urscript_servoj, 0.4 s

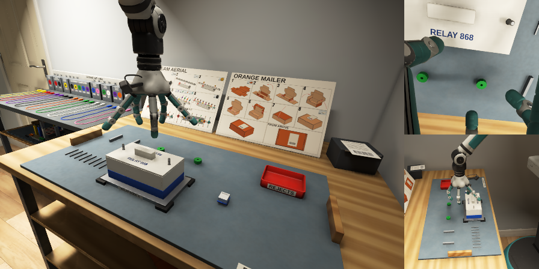R joints 0 40 94 0 46 -32, 638 2 146, 0 0 -100, 84 54 0, 98, tips 0 -62 147, 113 -37 129, 32 44 147, -32 44 147, -112 -36 130. Torso joints 796. Base. Camera 166 -254 338, 90 21 -38, 25 -97 5
servoj([-0.0025, 0.6953, 1.6375, -0.0015, 0.8047, -0.5626])
rq_move(97)
set_thumb([0.000, -0.062, 0.147])
set_index([0.113, -0.037, 0.129])
set_middle([0.032, 0.044, 0.147])
set_ring([-0.032, 0.044, 0.147])
set_little([-0.112, -0.036, 0.130])
set_torso([0.796])
set_base([0.000, 0.000, 0.0000])

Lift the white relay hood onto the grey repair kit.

servoj([0.0215, 0.5883, 1.8192, 0.0063, 0.7275, -0.1240])
rq_move(150)
set_thumb([0.000, -0.047, 0.147])
set_index([0.113, -0.036, 0.129])
set_middle([0.021, 0.029, 0.147])
set_ring([-0.021, 0.029, 0.147])
set_little([-0.113, -0.036, 0.129])
